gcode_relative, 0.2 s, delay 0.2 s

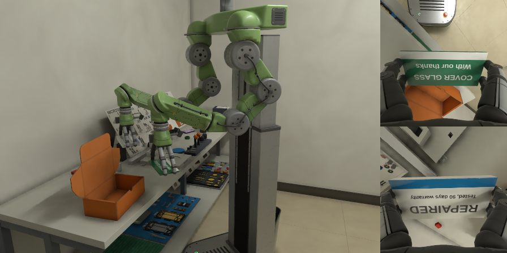R 449 -282 141, 0 0 -100, 0 100 0, 126, tips 18 -91 135, 18 91 135, -18 91 135, -18 -92 135. L 390 114 145, -1 0 -100, 0 100 0, 126, tips 19 83 141, 18 -85 140, -18 -84 140, -18 84 141. Base. Camera 721 1190 596, -38 -89 -25, -92 39 -2

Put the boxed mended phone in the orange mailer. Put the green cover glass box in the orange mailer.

T1 G91 G1 X-0.7 Y0.7 Z0.6
T2 G91 G1 X-0.7 Y0.7 Z0.2
M100 (base) -0.6 0.5 -0.1
